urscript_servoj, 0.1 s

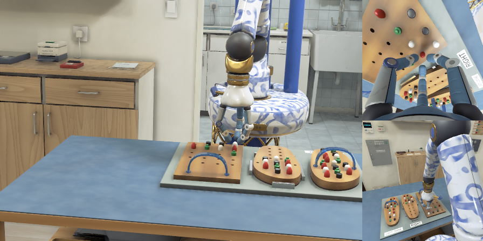R joints -11 26 -17 121 14 34 -124, 447 -23 864, 1 0 -100, -31 95 0, 21, tips 0 -18 146, 16 9 146, -16 9 146. Torso joints 516. Base. Camera 1938 19 1269, -96 -13 -24, -14 99 3
servoj([-0.1888, 0.4577, -0.2913, 2.1163, 0.2384, 0.5883, -2.1605])
rq_move(218)
set_thumb([0.000, -0.018, 0.146])
set_index([0.016, 0.009, 0.146])
set_middle([-0.016, 0.009, 0.146])
set_torso([0.516])
set_base([0.000, 0.000, 0.0000])

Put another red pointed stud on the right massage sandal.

servoj([-0.1790, 0.4804, -0.2798, 2.1180, 0.2478, 0.5647, -2.1690])
set_base([0.000, 0.000, 0.0001])
